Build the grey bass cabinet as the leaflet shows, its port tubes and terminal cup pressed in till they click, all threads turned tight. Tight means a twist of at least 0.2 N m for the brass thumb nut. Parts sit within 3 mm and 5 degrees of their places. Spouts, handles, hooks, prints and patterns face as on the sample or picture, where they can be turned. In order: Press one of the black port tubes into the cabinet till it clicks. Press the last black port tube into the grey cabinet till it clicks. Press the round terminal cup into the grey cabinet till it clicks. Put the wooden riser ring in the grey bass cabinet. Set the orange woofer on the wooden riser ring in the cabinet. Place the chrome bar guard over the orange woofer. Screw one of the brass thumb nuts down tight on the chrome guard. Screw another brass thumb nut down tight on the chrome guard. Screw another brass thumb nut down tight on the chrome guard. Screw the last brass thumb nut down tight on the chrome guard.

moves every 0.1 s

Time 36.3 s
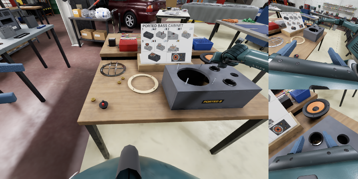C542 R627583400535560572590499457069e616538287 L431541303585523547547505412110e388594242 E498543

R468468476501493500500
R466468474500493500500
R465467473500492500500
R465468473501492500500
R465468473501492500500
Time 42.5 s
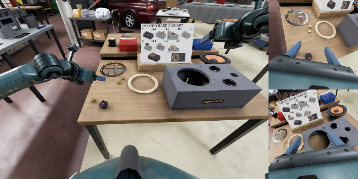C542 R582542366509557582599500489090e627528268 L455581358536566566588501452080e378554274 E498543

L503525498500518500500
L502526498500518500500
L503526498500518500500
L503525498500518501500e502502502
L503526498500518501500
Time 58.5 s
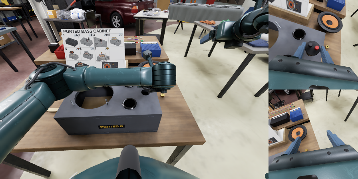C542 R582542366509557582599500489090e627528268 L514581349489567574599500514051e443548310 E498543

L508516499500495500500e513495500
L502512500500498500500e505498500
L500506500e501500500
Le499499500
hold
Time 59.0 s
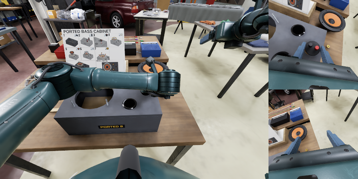C542 R582542366509557582599500489090e627528268 L516585349487567573598500517051e448547310 E498543

hold
hold
L499500500500498499500e502498500
L497502499500495499500e505496500
L496503499501493500500e507495500
L496503499501493500500e507494500
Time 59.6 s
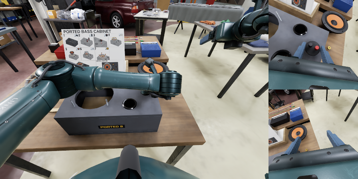C542 R582542366509557582599500489090e627528268 L514586348482566573597499525051e449545310 E498543

L497503499501494500500e506493500
L498503499500495500500
L499504499e503494500
L500505500500499500500e502493500
L500504500e502494500
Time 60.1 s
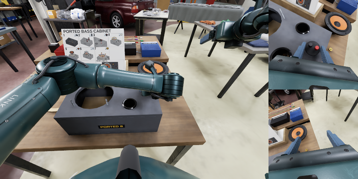C542 R582542366509557582599500489090e627528268 L514588348477566572595499531051e451542310 E498543

L500505500e501495500
L500505500e502495500
L500503500e501495500
L500502500e501497500
hold
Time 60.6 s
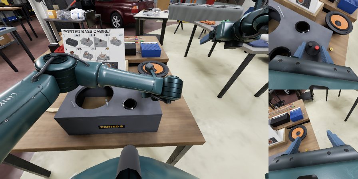C542 R582542366509557582599500489090e627528268 L514590348477566572595499531051e452539310 E498543

hold
hold
L500502499
L500505499
L500506499
L501506500500501501510
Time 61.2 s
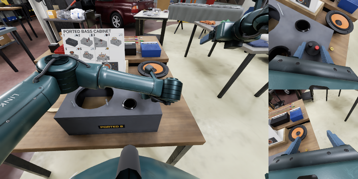C542 R582542366509557582599500489090e627528268 L514592348477566572595499531051e452540310 E498543

hold
L500501500500500500500
hold
L499499500
L499496501
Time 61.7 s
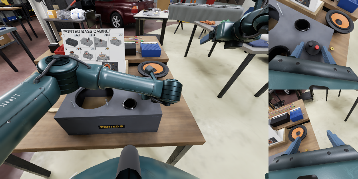C542 R582542366509557582599500489090e627528268 L514593348477566572595500530061e452541310 E498543

L499493503
L499494502
hold
hold
L501500500500500500480
hold
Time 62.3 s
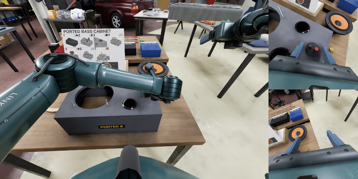C542 R582542366509557582599500489090e627528268 L513590349477566572595500530061e452540310 E498543

hold
hold
hold
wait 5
L499501500
L499502501
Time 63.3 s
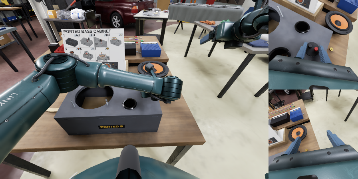C542 R582542366509557582599500489090e627528268 L513590349477566572595500530041e452540310 E498543

L499504501500499500500
L500507500
L500508500
L500510500
L500513500
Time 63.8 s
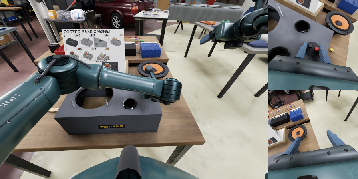C542 R582542366509557582599500489090e627528269 L513592349477565573595499531041e452541310 E498543

L499517500
L499519500
L499522500
L499523500
hold
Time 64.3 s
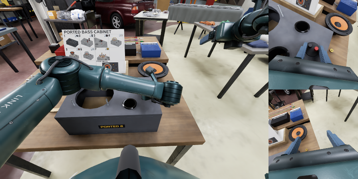C542 R582542366509557582599500489090e627528269 L514592350476562575595499531041e453542311 E498543

hold
L499504500
L498486500495501498511
L493470504
L486463502499501499500
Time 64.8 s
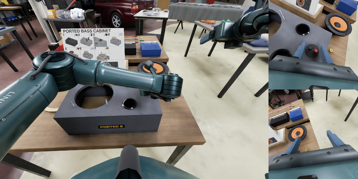C542 R582542366509557582599500489090e627528268 L512586349477565572595500531052e450537310 E498543

L472473503
L457485507499502500500
L450491509499503499500
L448493509
L448495509500502500500e446491487
